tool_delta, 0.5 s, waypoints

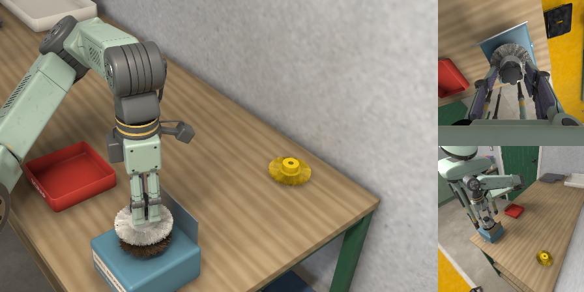R -102 587 619, 0 100 0, 31 0 -95, 54. Base. Camera 1610, 3 60 80, 100 -4 0

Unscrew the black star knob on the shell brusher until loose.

R499500500500500635499 B499500500
